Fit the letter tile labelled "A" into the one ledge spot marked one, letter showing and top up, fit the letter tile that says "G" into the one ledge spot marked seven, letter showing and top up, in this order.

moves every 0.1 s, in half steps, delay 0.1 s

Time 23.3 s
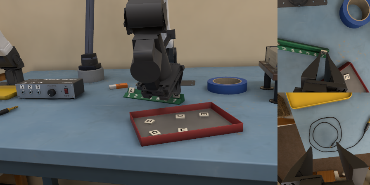C516 R354534423502600502597499476075 L521555418525590537584499446017

hold
L504514502
L505518504501500494500
L505522504
L503522505502500496500
hold
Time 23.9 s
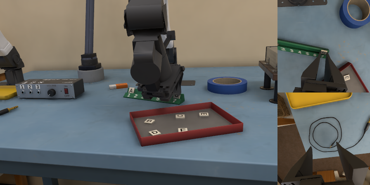C516 R354534423502600502597499476075 L521555418525589537584498447017

L501516502
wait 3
L501516502502500496510
hold
hold
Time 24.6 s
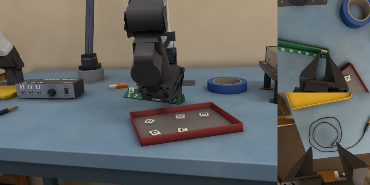C516 R354534423502600502597499476075 L522556418526589537584498447027

L501512502
L496494500503500498500
L486466497507498500500
L478432488500500507500
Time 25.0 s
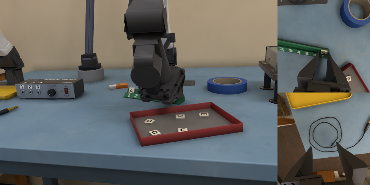C516 R354534423502600502597499476075 L521557418526589538585498447027

L475398475487500517500
L478384476474500523500
L484382486467500526500
L491398494468502525540
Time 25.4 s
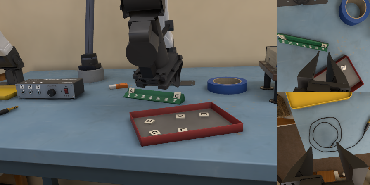C516 R354534423502600502597499476075 L519546414520593530585499447027

L497430499477500517540
L498460501489500512540
L497482499495500508520
hold
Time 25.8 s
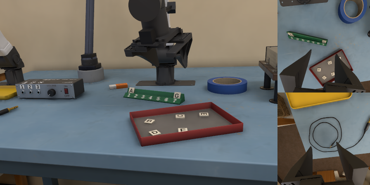C516 R354534423502600502597499476075 L518535413513597519585498447075

hold
hold
hold
hold
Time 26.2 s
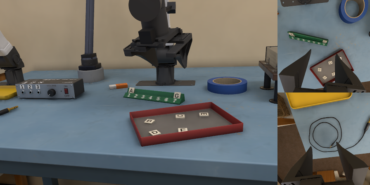C516 R354534423502600502597499476075 L518536413513597519585499447075

hold
hold
hold
hold
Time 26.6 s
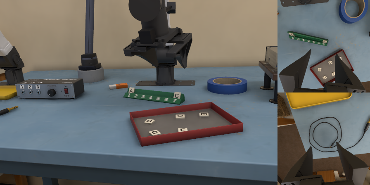C516 R354534423502600502597499476075 L518536413512597519585499447075

done
